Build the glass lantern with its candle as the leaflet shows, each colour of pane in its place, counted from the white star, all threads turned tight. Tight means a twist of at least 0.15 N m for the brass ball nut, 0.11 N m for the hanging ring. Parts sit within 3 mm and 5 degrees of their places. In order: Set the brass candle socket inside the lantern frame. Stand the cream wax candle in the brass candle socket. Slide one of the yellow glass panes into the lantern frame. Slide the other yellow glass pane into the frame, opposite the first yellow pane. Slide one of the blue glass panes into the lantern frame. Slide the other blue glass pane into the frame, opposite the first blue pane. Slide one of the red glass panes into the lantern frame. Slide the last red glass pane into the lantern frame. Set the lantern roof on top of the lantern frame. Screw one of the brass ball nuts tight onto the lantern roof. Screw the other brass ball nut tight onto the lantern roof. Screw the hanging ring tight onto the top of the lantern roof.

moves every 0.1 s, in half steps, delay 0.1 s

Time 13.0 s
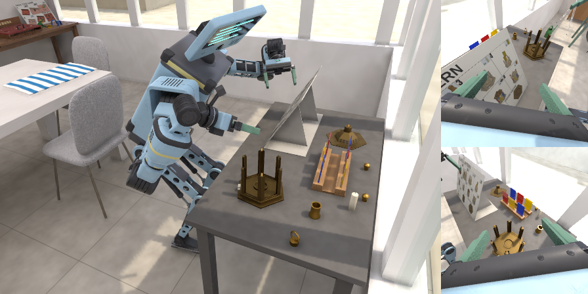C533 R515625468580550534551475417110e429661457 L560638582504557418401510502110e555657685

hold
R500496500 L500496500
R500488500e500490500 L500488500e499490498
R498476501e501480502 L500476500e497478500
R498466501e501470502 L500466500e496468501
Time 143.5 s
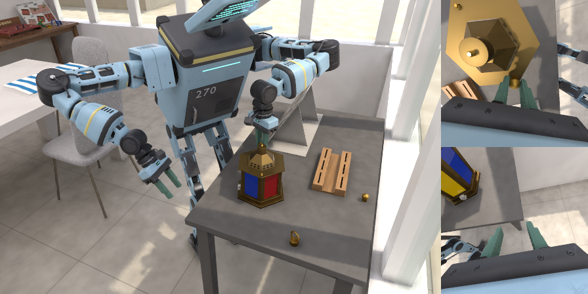C533 R453678456554581478462500408050e361593490 L530663500500600500451499587022e593593542

L500502497500614497500
L501502499500614497500e499498499
L501502499500614500500
L501502499500612500500
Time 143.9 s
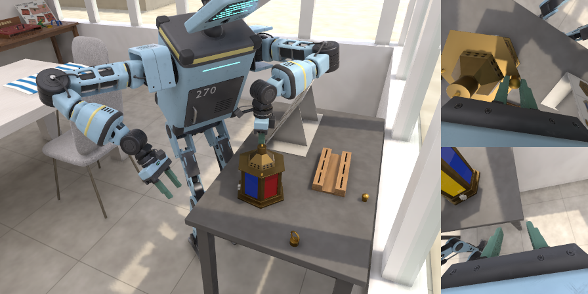C533 R453678456554581478462500408050e361593490 L530663500500600500542500591022e593594542

L501502499500612500500
L501502499500614497500e499500499
L501502499500614497500
L501502499501612499500
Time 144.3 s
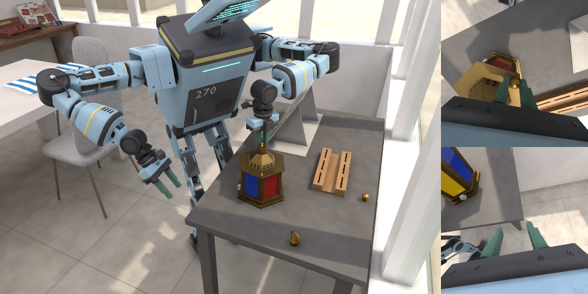C533 R453678456554581478462500408050e361593490 L530663500500600500596500529022e593595543

L501502499501612499500
L501502499499614499500e500500500
L501502499499614499500
L501502499500596497500
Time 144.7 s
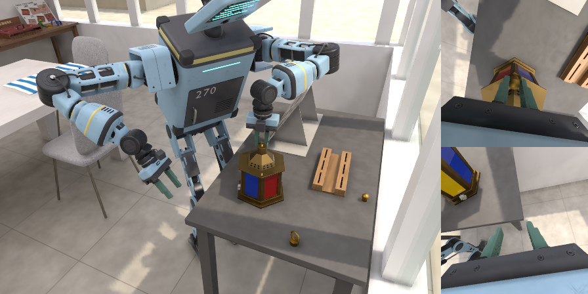C533 R453678456554581478462500408050e361593490 L530663500499600500591501458022e593595543

L501502499500554497500
hold
hold
L501502499500498500510
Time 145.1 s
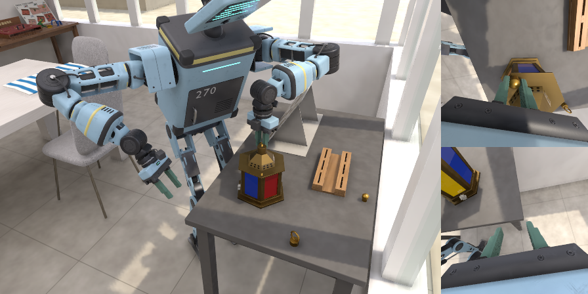C533 R453678456554581478462500408050e361593490 L530663500500600501564501423022e593596542

L501502499500498500507
L500500500499496499500
L499500501499464499500
L499500501500418500500e496490498
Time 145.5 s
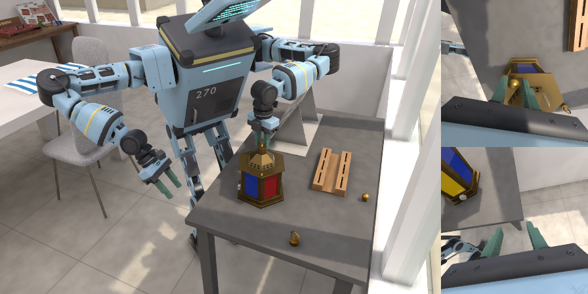C533 R453678456554581478462500408050e361593490 L530663500500600500567500426029e593596542

L500500500500392500500
L499498499499388501500
L500502500500388503500
L500500500499388501500
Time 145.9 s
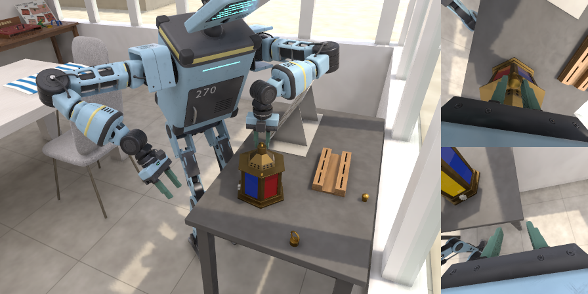C533 R453678456554581478462500408050e361593490 L530664500500600500600500493029e593595542

L500500500500386500500e499494499
L500500500500386500500
L500500500499386501500
L500500500499388501500e501494501
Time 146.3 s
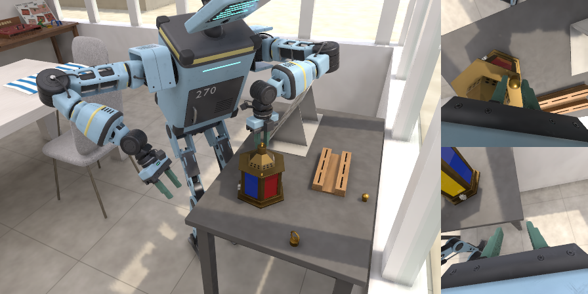C533 R453678456554581478462500408050e361593490 L530664500500600500578499562029e593594542

L500500500500388503500
L500500500501386501500
L500500500500386500500
L500500500500388500500e496490498
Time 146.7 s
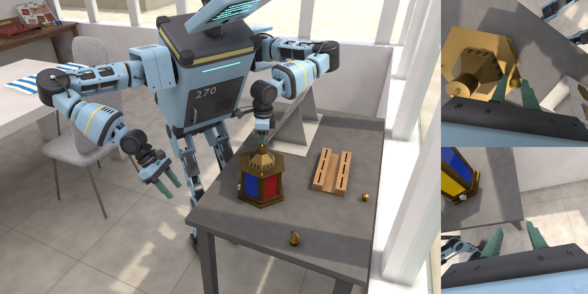C533 R453678456554581478462500408050e361593490 L530664500500600501496499600029e593594542

L500500500499388501500
L500500500499386501500
L500500500499386501500
L500498500500388500500
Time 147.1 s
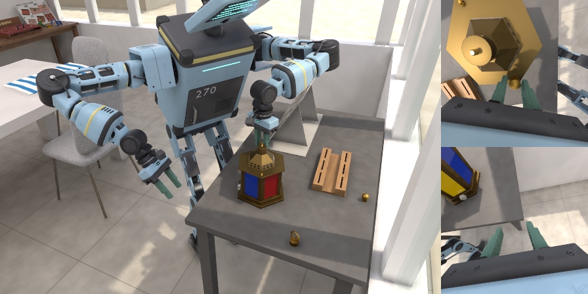C533 R453678456554581478462500408050e361593490 L530664500500600500423500564029e593593542

L500500500500388500500e500494500
L500500500500388500500
L500500500499386501500
L500500500499386501500e496492498
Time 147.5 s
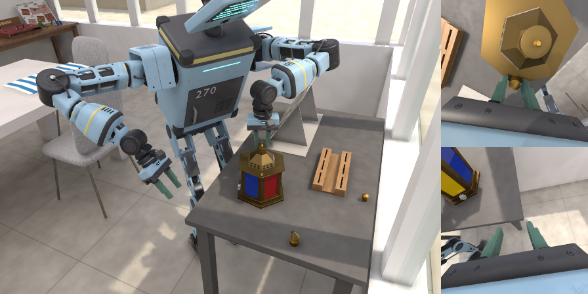C533 R453678456554581478462500408050e361593490 L530663500500600500401500486029e593592542

L500500500500386500500
L500500500500388500500
L500500500500388503500
L500500500500386503500e497490500
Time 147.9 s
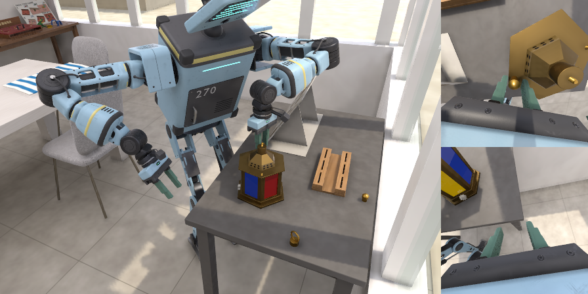C533 R453678456554581478462500408050e361593490 L530664500500600500444500417029e592591542

L500500500500386500500
L500500500500390500500
L500500500500424500500
L500500500500468500500
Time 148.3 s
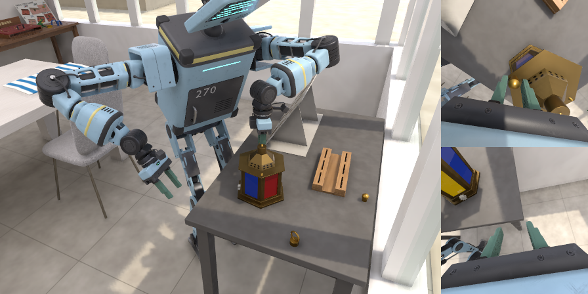C533 R453678456554581478462500408050e361593490 L530664500500600500513500401029e592589542

hold
L500500500500500500482
hold
hold
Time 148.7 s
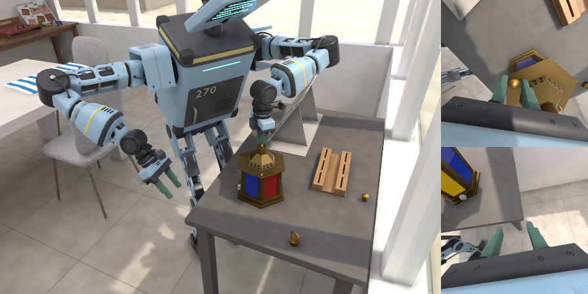C533 R453678456554581478462500408050e361593490 L530664500500600501527500404023e592589542

hold
L501500499500504500500
L501500499500538500500
L501500499500582500500
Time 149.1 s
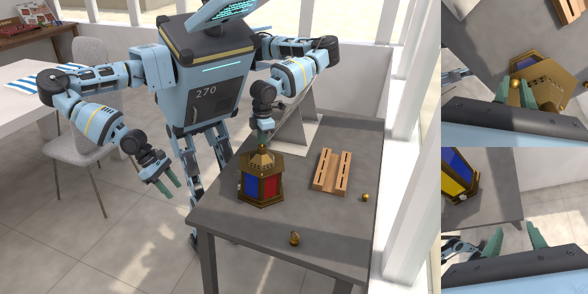C533 R453678456554581478462500408050e361593490 L530664500500600500523500403022e592589542

L501500499500608500500
L501500499500614500500e499502499
L501500499501614499500
L501500499500614497500
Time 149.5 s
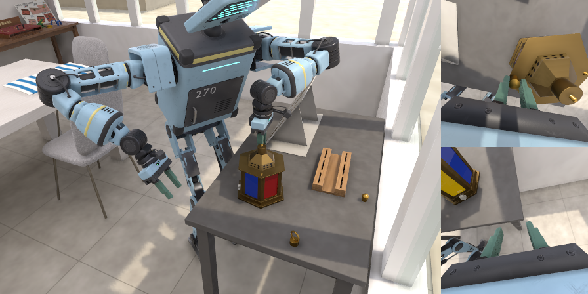C533 R453678456554581478462500408050e361593490 L530664500499600500449500414022e592590542

L501500499499614499500
L501500499500614500500
L500500497500612500500e500500500
L500500497499612499500
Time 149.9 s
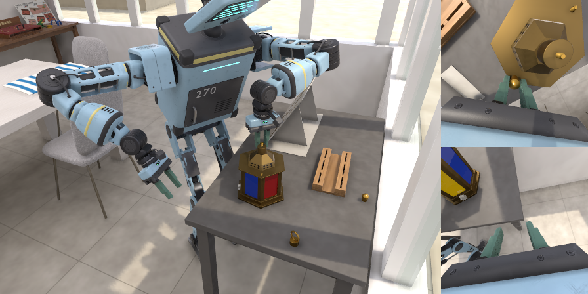C533 R453678456554581478462500408050e361593490 L530664500500600501402500481022e593592542

L500500497499614499500
L500500497500614497500
L500500497500612497500
L500500497500612500500e500500500
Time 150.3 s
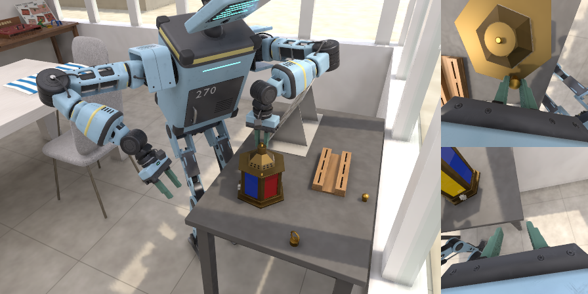C533 R453678456554581478462500408050e361593490 L530664500500600501427500568022e593593542

L500500497500614500500
L500500497500614500500
L500500497500614500500
L500500497500614500500e500500500
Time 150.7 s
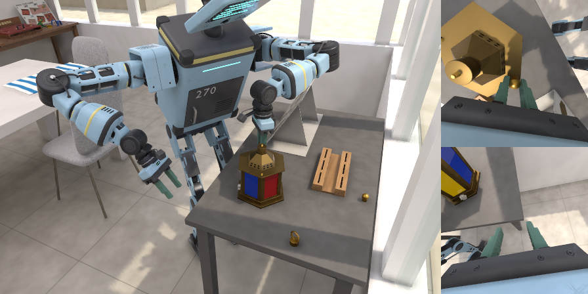C533 R453678456554581478462500408050e361593490 L530664500500600501502499600022e593594542

L500500497499612499500
L500500500499612499500
L500500500500614500500
L500500500501614499500
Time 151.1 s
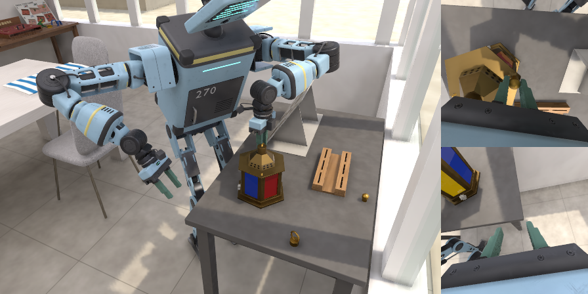C533 R453678456554581478462500408050e361593490 L530664500500600500575500566022e593595543

L500502500500614497500e499498499
L501502499500612497500
L501502499501612499500
L501502499501612499500
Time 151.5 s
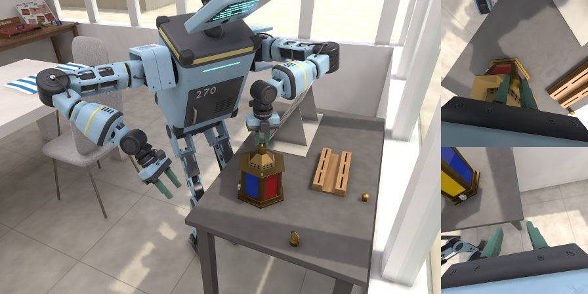C533 R453678456554581478462500408050e361593490 L530664500500600500600500499022e593595542

L501502499501614499500e500498500
L501502499499612499500
L501502499499576499500
L501502499499532499500
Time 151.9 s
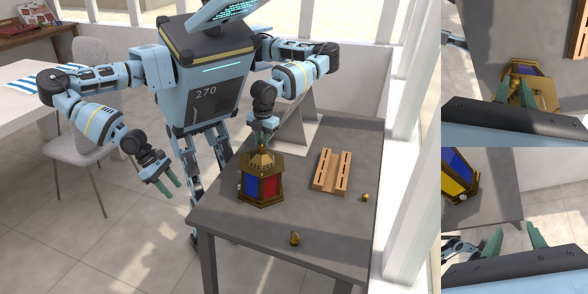C533 R453678456554581478462500408050e361593490 L530664500499600500566501425022e593596543

hold
hold
L501502499500498500510
L501502499500498500507
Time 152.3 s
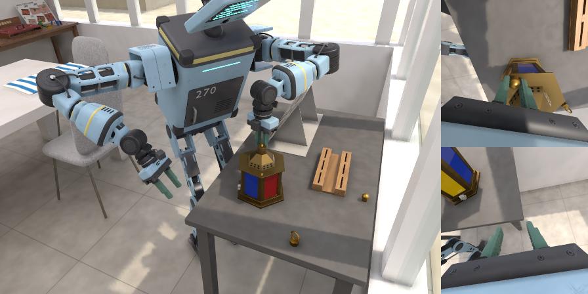C533 R453678456554581478462500408050e361593490 L530664500499600500564501423025e593596543

hold
hold
L499498501499498499500
L499498501500462500500
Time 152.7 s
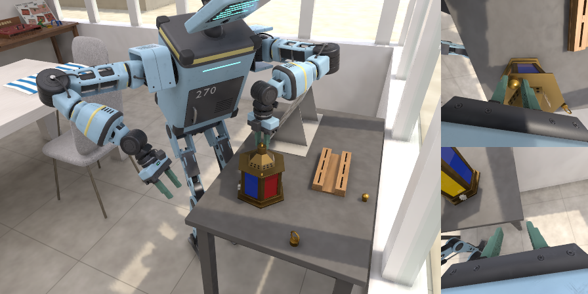C533 R453678456554581478462500408050e361593490 L530664500500600500564500424029e593596543

L500500500500418500500
L501500499500394500500e500496500
L500500500500388500500
L500500500499386501500
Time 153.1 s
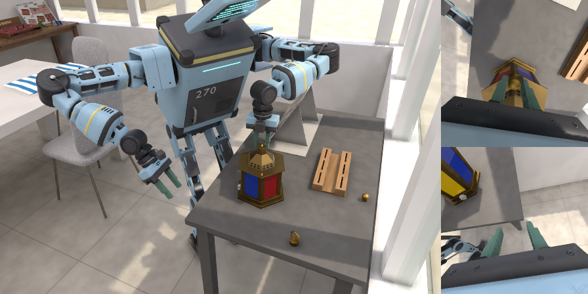C533 R453678456554581478462500408050e361593490 L530664500500600500599500483029e593595542

L500500500499386501500e501496501
L500500500500388503500
L499500499501388501500
L500500500500386500500e500496500
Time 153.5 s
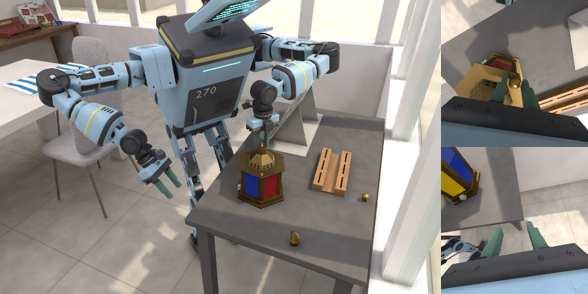C533 R453678456554581478462500408050e361593490 L530664500500600501579500562029e593595542

L500500500500386500500
L500500500499388501500e501494501
L500500500499388501500
L500500500500386500500
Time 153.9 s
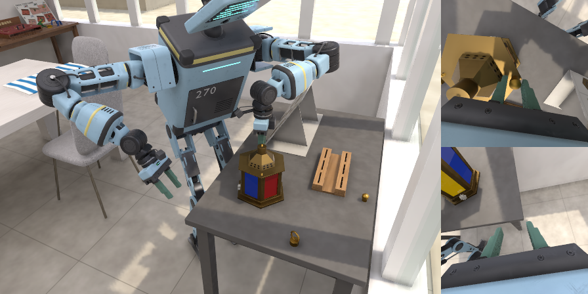C533 R453678456554581478462500408050e361593490 L530664500500600500507500600029e593594542

L500500500501386501500e500496500
L499500501499386501500
L500500500499388501500
L500500500499388501500e497492500
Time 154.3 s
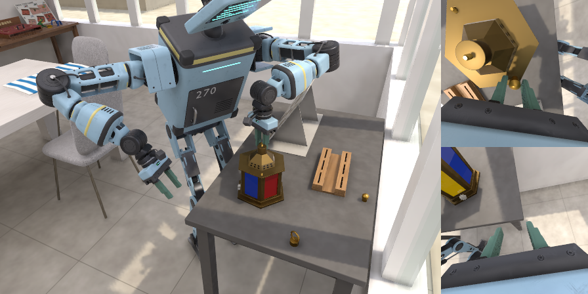C533 R453678456554581478462500408050e361593490 L530664500500600500438500579029e593593542

L500500500500386500500
L500500500500386500500
L500502500501388501500
L500500500499388501500
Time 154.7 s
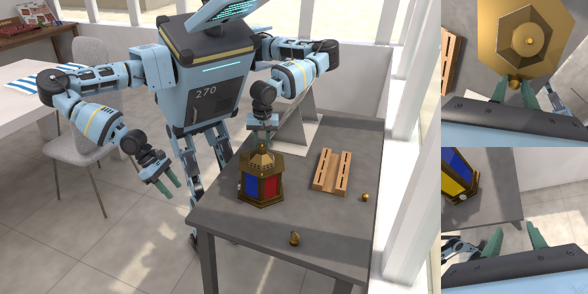C533 R453678456554581478462500408050e361593490 L530664500500600501400500496029e593593542

L500498500499386501500e501492501
L500500500500386500500
L500500500500388500500
L500500500500388500500e496490498
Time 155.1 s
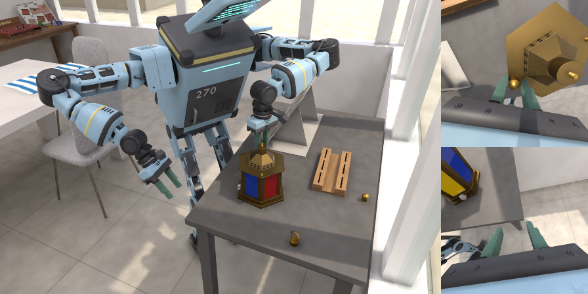C533 R453678456554581478462500408050e361593490 L530664500500600500428500430029e592592542

L500500500499386501500
L500500500499386501500
L500500500501390501500
L501500499501424501500
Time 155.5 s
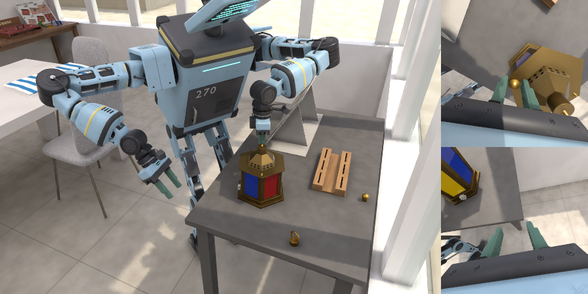C533 R453678456554581478462500408050e361593490 L530664500500600500513500401029e592590542

L500500500
L500500500500494500500
L500500500500500500482
hold
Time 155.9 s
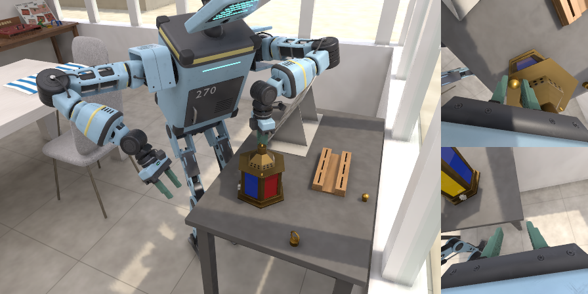C533 R453678456554581478462500408050e361593490 L530664500500600501527501404029e592591542

hold
hold
L501500499500502500500
L501500499499536499500e501496501
L501500499499580499500
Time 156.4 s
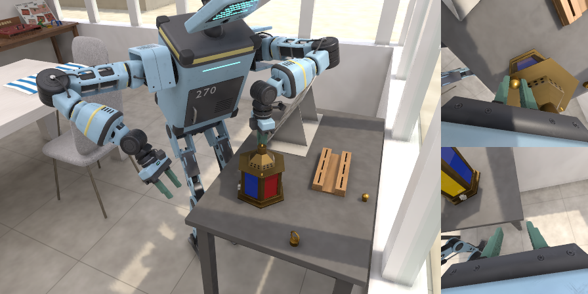C533 R453678456554581478462500408050e361593490 L530664500500600501524501403022e592590542

L501500499499604499500
L501500499500608500500
L501500499500608500500e500500500
L501500499499608499500
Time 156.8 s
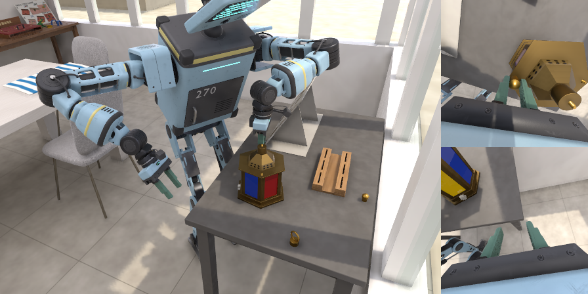C533 R453678456554581478462500408050e361593490 L530664500500600501460500408022e593592542

L501500499499608499500
L501500499499608499500
L501500499500608497500
L501500499500608497500e500500500
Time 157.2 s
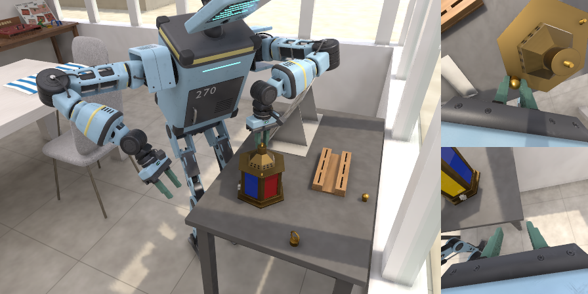C533 R453678456554581478462500408050e361593490 L530664500499600500406499465022e593592542

L501500499500592500500
L501500499500570500500
L501500499499556499500
L501500499499554499500
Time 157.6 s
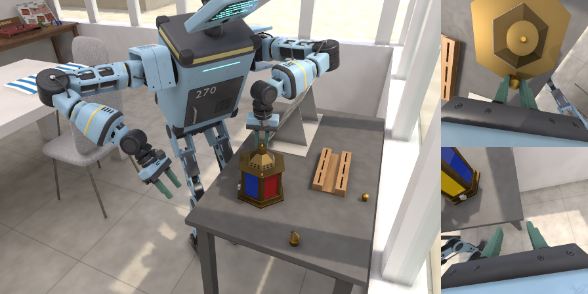C533 R453678456554581478462500408050e361593490 L530664500499600500406499535022e593593542

L500500500501554499500
L500500500501556499500
L501500501500556500500e496494498
L503500500500556500500
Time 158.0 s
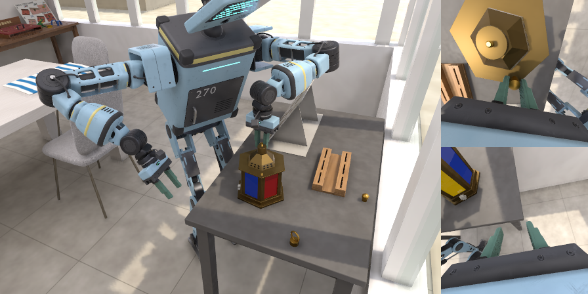C533 R453678456554581478462500408050e361593490 L530664500500600500427500569022e593593542

L503500500500554500500
L501500499499552499500
L501500499499536499500
L501500499500516500500
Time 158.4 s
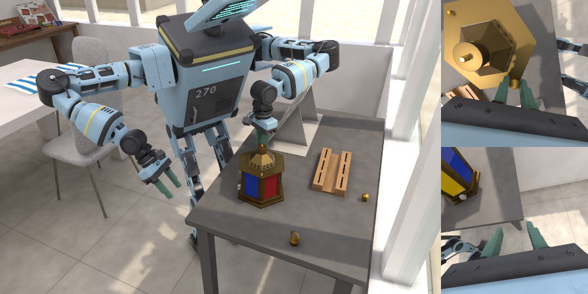C533 R453678456554581478462500408050e361593490 L530664500499600500454500589022e593593543

hold
hold
L500502500
L501504501500500500510
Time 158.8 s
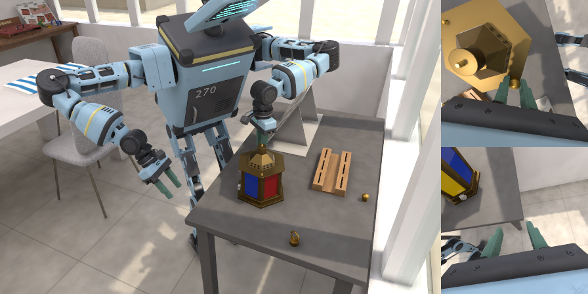C533 R453678456554581478462500408050e361593490 L530664500499600500461499592022e593594543

L501504501500500500507
hold
hold
L499496501
